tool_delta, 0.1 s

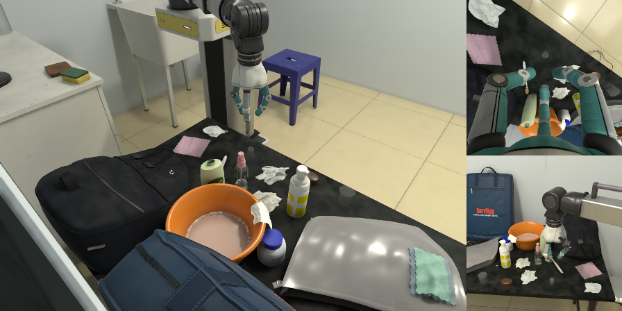R 31 439 712, 0 100 0, 74 0 -68, 34, tips 0 -25 146, 21 12 146, -22 13 147. Camera 1343, -2 64 77, 100 3 0

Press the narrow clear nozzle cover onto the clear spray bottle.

R500500528500500500499t500500500i500500500m500499499
